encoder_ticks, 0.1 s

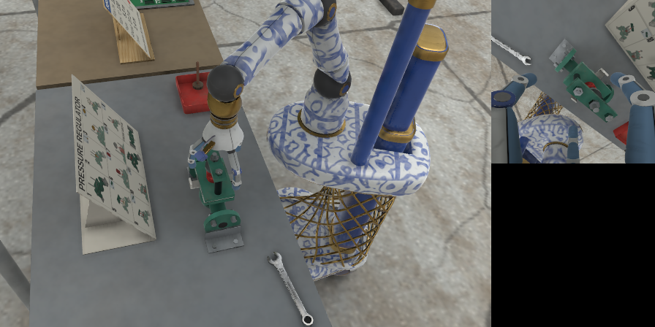R joints -48 22 12 81 -4 77 112, 325 405 246, 0 0 -100, 62 -79 0, 125, tips 0 -69 147, 61 36 147, -61 35 147. Torso joints 528. Base. Camera 221 1095 1063, 4 -65 -76, -99 -14 7
1497,2303,2179,2971,1999,2921,3324,125,0,-69,147,61,36,147,-61,35,147,528,0,0,2048

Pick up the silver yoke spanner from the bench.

1499,2314,2237,2955,1974,2934,3144,109,0,-64,146,52,30,146,-53,30,146,528,0,0,2048
